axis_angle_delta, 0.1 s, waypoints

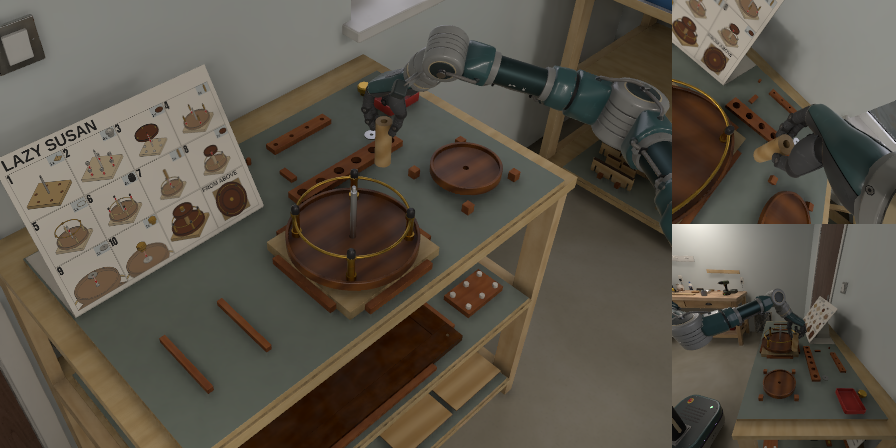R 217 -782 190, 0 -1 -100, 38 -92 1, 22, tips 15 28 124, 24 65 125, 6 66 125, -10 40 59, -21 40 54. Base. Camera 829 196 1066, -33 -63 -70, -89 46 0

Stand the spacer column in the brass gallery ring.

position: 6.3 5.6 6.0; rotation: 0.99 -0.15 -0.01 0.4; gripper: 0.8; thumb: 0.2 2.2 -0.7; index: -0.2 -0.9 -0.3; middle: 0.0 -1.1 -0.5; ring: 0.0 0.2 -0.3; little: 0.0 0.2 -0.3
base: 0.0 0.0 0.0
